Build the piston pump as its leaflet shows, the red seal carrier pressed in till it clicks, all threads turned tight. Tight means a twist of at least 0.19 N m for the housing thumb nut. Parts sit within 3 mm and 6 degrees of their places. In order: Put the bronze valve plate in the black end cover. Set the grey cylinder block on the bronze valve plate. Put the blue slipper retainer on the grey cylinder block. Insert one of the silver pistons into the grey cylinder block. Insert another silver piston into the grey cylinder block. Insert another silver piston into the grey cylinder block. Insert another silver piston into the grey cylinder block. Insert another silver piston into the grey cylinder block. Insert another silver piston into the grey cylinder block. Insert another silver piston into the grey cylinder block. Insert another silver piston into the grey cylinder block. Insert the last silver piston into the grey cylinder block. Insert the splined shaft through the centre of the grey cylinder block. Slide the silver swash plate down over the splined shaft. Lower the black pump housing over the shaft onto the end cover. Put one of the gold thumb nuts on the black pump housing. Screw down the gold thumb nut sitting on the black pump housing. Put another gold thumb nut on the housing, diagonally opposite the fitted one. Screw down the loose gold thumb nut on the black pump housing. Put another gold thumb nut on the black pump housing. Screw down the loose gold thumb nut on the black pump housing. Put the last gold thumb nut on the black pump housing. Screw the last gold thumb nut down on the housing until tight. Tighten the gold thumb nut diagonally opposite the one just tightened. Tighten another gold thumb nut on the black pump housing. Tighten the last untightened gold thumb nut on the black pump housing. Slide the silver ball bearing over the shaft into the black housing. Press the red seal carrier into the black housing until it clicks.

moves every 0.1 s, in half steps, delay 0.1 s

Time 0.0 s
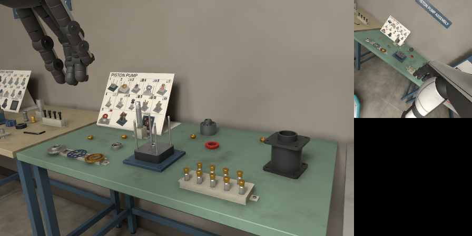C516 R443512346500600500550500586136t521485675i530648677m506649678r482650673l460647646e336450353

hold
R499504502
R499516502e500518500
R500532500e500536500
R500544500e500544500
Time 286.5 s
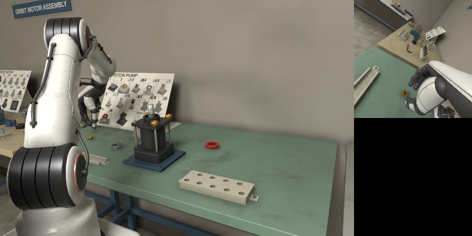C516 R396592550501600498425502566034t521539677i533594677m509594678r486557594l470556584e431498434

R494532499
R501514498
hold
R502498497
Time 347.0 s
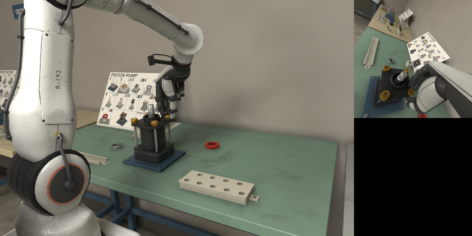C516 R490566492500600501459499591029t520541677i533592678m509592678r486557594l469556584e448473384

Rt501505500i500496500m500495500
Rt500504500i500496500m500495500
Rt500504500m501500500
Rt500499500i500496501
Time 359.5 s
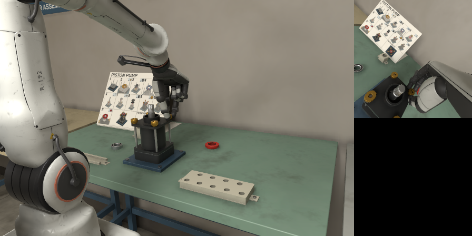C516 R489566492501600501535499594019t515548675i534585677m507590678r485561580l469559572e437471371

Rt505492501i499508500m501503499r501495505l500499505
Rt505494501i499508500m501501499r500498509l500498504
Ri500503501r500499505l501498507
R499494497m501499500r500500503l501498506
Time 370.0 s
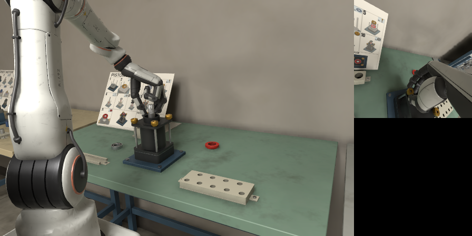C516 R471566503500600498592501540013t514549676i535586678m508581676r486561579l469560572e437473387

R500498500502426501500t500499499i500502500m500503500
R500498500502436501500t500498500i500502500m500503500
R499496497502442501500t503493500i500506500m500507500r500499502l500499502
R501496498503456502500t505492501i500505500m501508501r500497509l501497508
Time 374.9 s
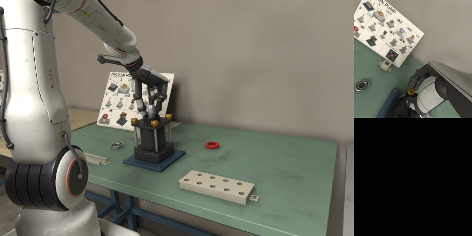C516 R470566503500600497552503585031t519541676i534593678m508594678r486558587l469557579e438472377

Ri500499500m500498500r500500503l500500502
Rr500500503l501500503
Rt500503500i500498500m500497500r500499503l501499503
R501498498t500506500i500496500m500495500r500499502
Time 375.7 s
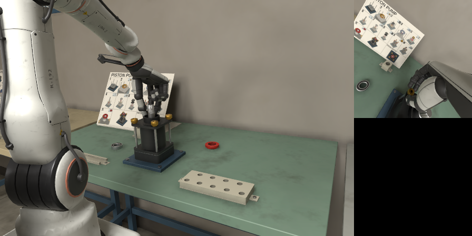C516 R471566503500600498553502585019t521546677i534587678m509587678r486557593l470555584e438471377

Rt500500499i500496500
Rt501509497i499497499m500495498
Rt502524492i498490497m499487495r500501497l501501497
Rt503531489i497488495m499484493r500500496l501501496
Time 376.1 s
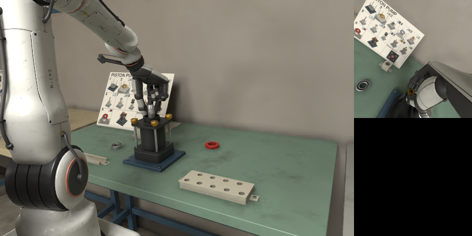C516 R471566503500600498553502585017t522548677i534585678m509586678r486557593l470555584e438471377

R501498498500502500500r500500496
R501498498500510500500i498488496r500500496l501501496
R501498498500520500500r500500496
R501498498500528500500t503528490r500501496l501501497
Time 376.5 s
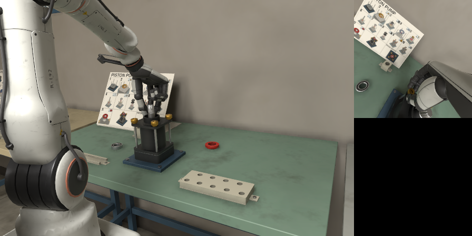C516 R470566503499600498557502582014t521549676i533584677m509586678r486557588l470557579e438472377

R501498498498534499500t504530489i498488496m499483493r500501496l500501497
R501498498498536499500t506534487i497486495m499481492r500501496l500501497
R501498498500536500500r500501496l500501497
R502498497500536500500r500501497l500501497
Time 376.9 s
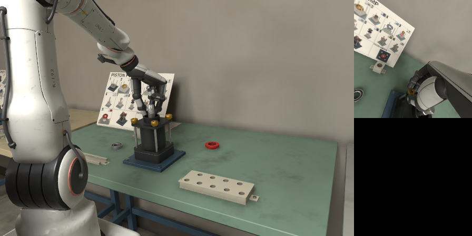C516 R470566504499600499576502565013t517550676i534583677m509586678r486558583l470558575e438472381

R502498497498538499500t511537484i497485494m499479490r499501497
R502500497498536499500t513539483m499478489r499502498
R503500495497534501500
R503498495499530502500t516539483i496486494r500502499
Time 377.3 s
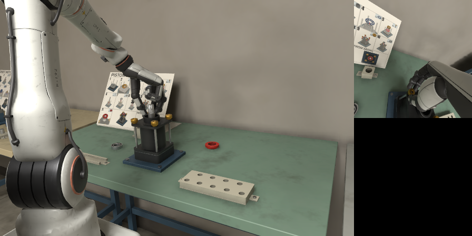C516 R470566504500600499590500543012t514551676i535582677m510587678r486560580l469559573e437473387

R502498497499526502500
R502498497497520501500t517539484
R502498497497514501500
Rt519539483i495485494m498477489
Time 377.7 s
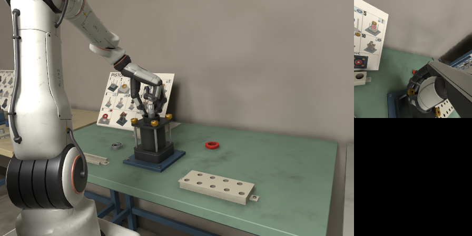C516 R470566504499600499596501527012t513551676i535582677m510586678r486561580l469559573e437474391

hold
Rt520539483i495484494
R499498497500502500500
hold
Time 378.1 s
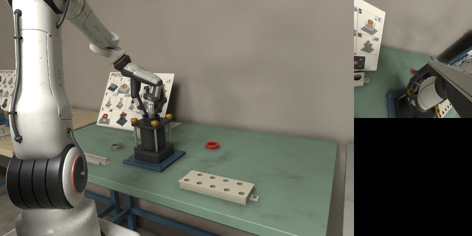C516 R471566503499600499597501525013t515550676i534584677m511585678r486561580l469559572e437474391

Rt520540482i496481492m497479490
Rt515530489i497485495m497484493
Rt505511497i499495498m499494498
Rt500499500i500501500m501501500
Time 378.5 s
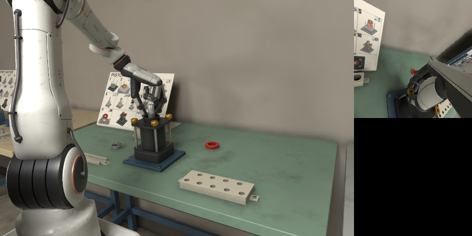C516 R471566503500600499597501525013t516550676i534585678m509584678r486561580l469559572e437474391

Rt500499500m501502500
Rt501498500i500502500m501502500
Rt501498500i500502500m501502500
R501500498t502493500i500505500m501505500r500499502l500499502
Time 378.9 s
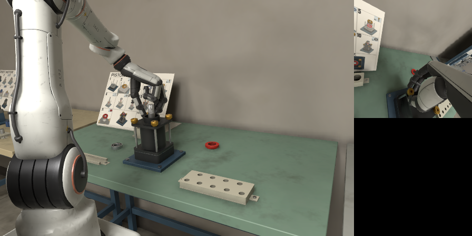C516 R470566504499600499597501525019t515547676i534588678m511588678r486561580l469559572e437474391

Rt504493500i499507500m499506499r500496505l500499504
Rt504495500i499505500m499506499r500497509l500498504
Rt504499500i500501500m498503500r500499506l501498508
R501496498i500498500m499499500r500500504
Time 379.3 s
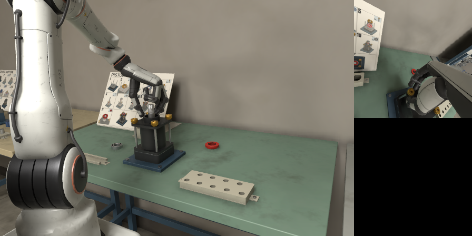C516 R471566504499600499597501525032t520541676i533594678m510594677r486557588l469557578e437474391

R501484498r500500503l501499506
R499468497m500498500r500500503
R501452494500502500500r500500503
R504444486500504500500r500500503l501500501
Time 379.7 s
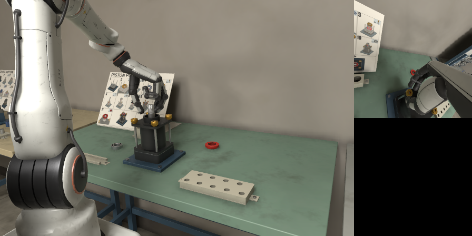C516 R470560503500600499597501524029t521542676i533592678m509592677r486557591l470556584e437473390

R507444469500506500500
R512448449501510498500r500500502
R519462425501512498500
R523480409499514497500
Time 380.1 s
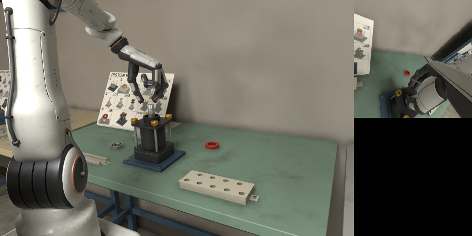C516 R473549493500600500598500517029t521541676i533592678m509592677r486557594l470556584e437472380

R523502409499514497500
R521520422499512497500
R517540440497510498500
R511552458497508498500
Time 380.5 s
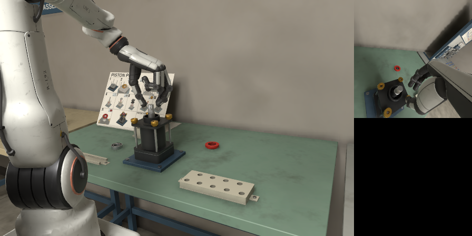C516 R477553476502600501600498509029t521541676i533592678m509592677r486557594l470556584e436471366

R506554478
R503546490498502499500
R501536498
R501528498
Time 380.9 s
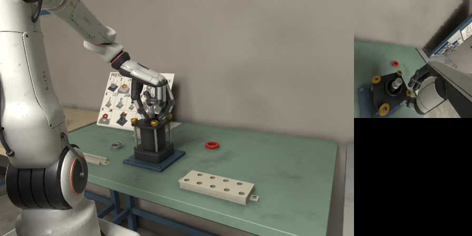C516 R478563474503600500600497507029t521541676i533592678m509592677r486557594l470556584e436471367

R501514498
hold
hold
hold
R508500479501500503500t500501500i500499500m500499500
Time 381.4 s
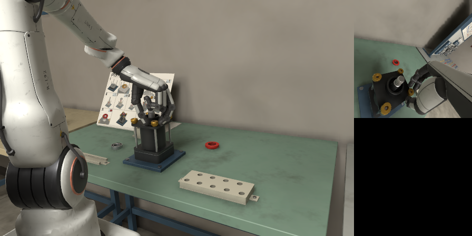C516 R478565473503600500600497507029t521541676i533592678m509592677r486557594l470556584e436471368

R516500465t501504500m500498500r500500499
R523498481501500503500t500501500m500499500r499500500
R525498508t501505499i500498499m500498499r500500499l500500499
R516500521t500498500i500499500m500500501r500500501l500499500
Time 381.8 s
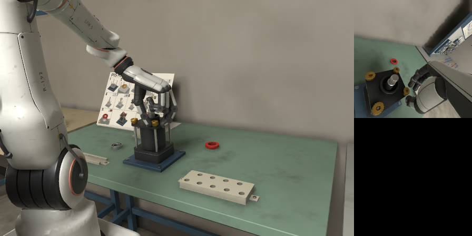C516 R481565470501600500600499507027t521543676i533591678m509590677r486557593l470556584e436471365

R504500525t502501500
R502500529t506503501i500501501m500501501l500500501
R502500529t510506500
R491500523t512511499
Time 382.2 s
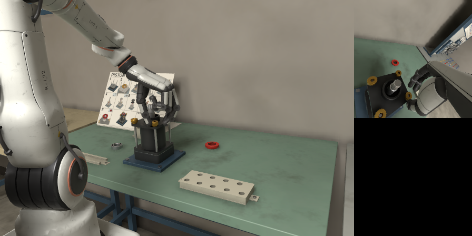C516 R482565475500600499600500507036t515533678i533591678m509591678r486557594l470555585e437471370

R476500516t510514498
R465498505t505512498
R461498491t499502500
R475500479t496497501
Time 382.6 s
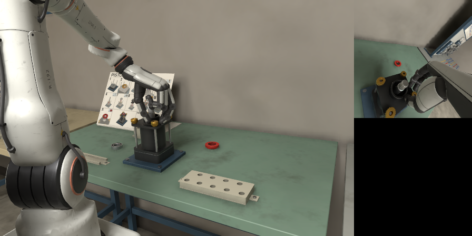C516 R477565477501600500600499507024t526547676i533591678m509594679r486557594l470555585e437471371

R489502468t495496501m499493498
R497502461t497497500m499488497
R503500460m499487496
R518502469i498492498m500490496
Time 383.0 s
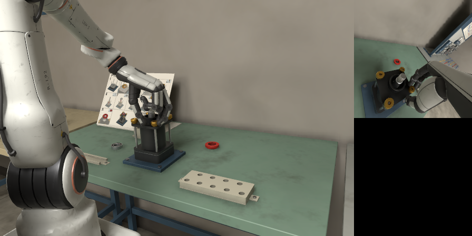C516 R475565472502600501600498507031t522543677i535599680m509592679r486557594l470555585e436471364

R532502484i498488497m500499499
R537500503i498490498m500503501
R533498515i500498500m500504502
R516498521i500502501
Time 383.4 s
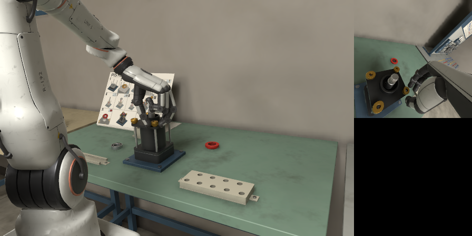C516 R481565470500600500600500507025t521542677i533587677m509589677r486557594l470555585e436471365

R502498524
R501500526t506505499
R502500529t510506500
R491498527t514508500
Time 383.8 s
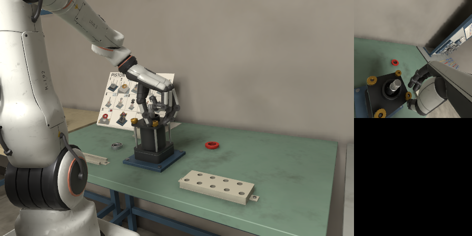C516 R482565474500600499600500507033t510536676i533590678m509590678r486557594l470555585e436471370

R478498522t516512499
R466500506t509512498
R462500489t500502500
R473500479t495497501
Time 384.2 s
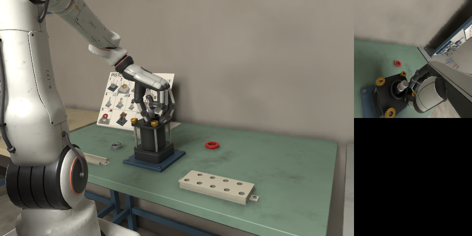C516 R477565477501600500600499507024t527546676i533590678m509594679r486557594l470555585e437471371

R488502470
R497502461m499489496
R504500458t499499500m499486496
R520502463m499486496
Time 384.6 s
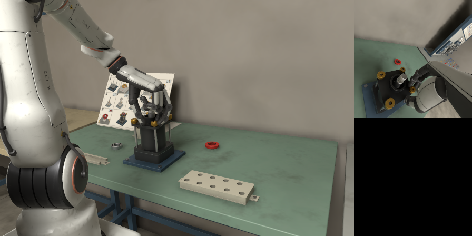C516 R475565472502600501600498508032t522543677i536597680m509595679r486557594l470555585e436471364

R533500480i497490498m500495499
R537498501i498491498m500502501
R533498515i500498499m501505501
R519500523i501501500
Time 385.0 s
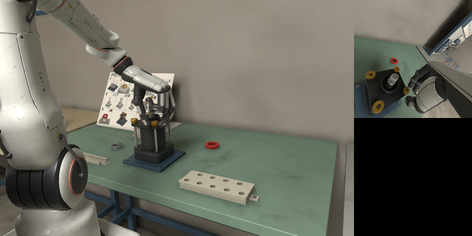C516 R481565470500600500600500507025t522542677i533589678m509588677r486557594l470555585e436471365

R504500525
R501500526t506506499
R502500529t509507499
R489498526t513509499
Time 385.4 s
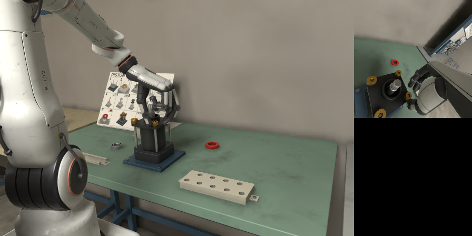C516 R482565474500600499600500507034t510535677i534590678m509591678r486557594l470555585e437471370

R476498521t516513498
R466498506t510513497
R464500490t500502500
R475500479t496497501
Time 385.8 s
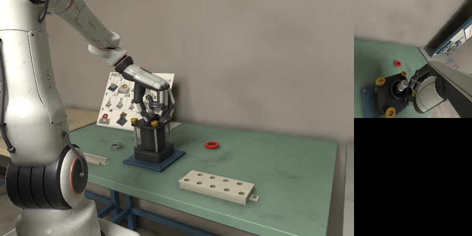C516 R477565477501600500600499507024t527547675i534590678m510594678r486557594l470555585e437471371

R486500469t494495501
R496502460m498489497
R504500461m498486496
R521502464i497495499m499486496
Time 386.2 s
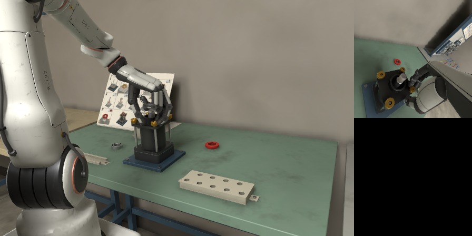C516 R475565472502600501600498508032t521543676i537598679m509595679r486557594l470555585e436471364

R530500481i496490498m500495499
R517500510i497491498m500502501
R502500532500498500500i499497499m500504501
R495500525499482497500i501501500m500504501
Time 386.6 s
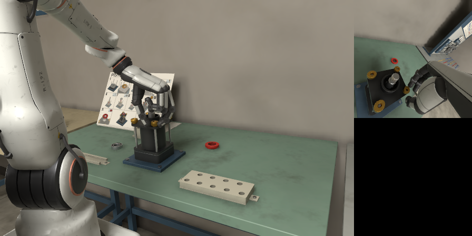C516 R479565471500600500600500507024t521542676i533589678m508588677r486557594l470555585e436471366

R496496507499464497500
R498496496501456498500
R499496497503456499500
R499504497503472499500
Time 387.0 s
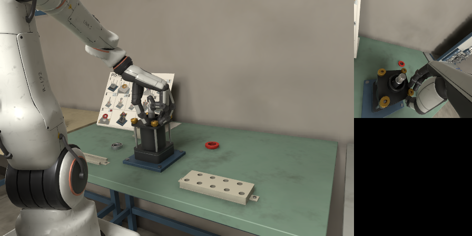C516 R478565473502600499594498533027t521542676i534590678m508590678r486557594l470555585e435472359

R502512497
hold
Ri500502501
R499506497
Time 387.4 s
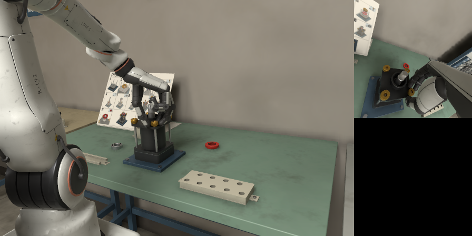C516 R478566473502600501592498540026t521542676i534589677m508590678r486557594l470555585e435472357

hold
Ri500503501
hold
Rt500502500i500500501m500498500
R501500498t500504500i500497500m500496500
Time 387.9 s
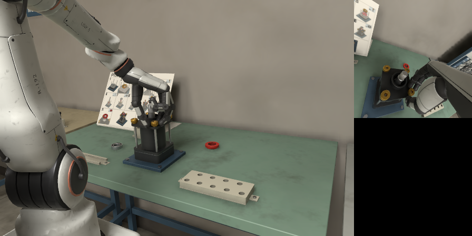C516 R478566474503600501592497540026t521543676i533589678m508590678r486557594l470555585e435472357

R499496497i500496500m500495500
R499496497t500503500i500495500m500495500
R501496498t500503500i500501500m501500500
Ri500501500
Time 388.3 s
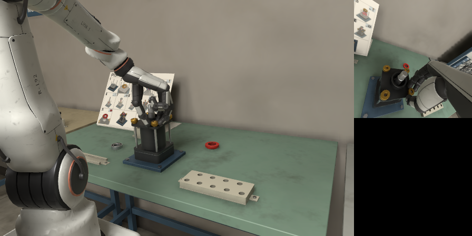C516 R478566473502600500592498540019t521547676i534587678m509587679r486557594l470555585e435472357

R499498497500502500500t500500501m500501499
R501498498500510500500t501511497i499490498m499491497r500500498l500500498
R500498500500520500500t503526490i498483495m499484494r500500496l501500496
R500498500500528500500t504537483i497478492m499480491r500500496l501501496
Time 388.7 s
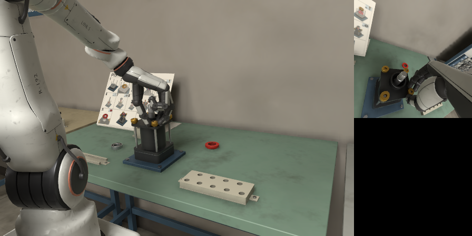C516 R478565473502600500594498533015t521549676i534586678m509585677r486557592l470556583e435472359

R500498500500534500500r500500496l501501496
R500498500500536500500t506536484i496480492m499481491r500500496l501501496
R500498500500536500500t507536485i495481493r500500496
R501498498500538500500t509536485m499480491r500501496l500501497
